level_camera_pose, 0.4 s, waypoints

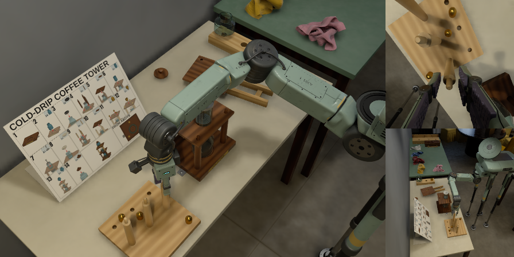R -78 998 590, 1 100 0, -35 0 94, 33. Base. Camera 1156, 0 78 62, 100 0 0
R480749398501600500465500594033 B500500500

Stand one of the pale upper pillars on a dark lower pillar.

R480751398500600500465500594010
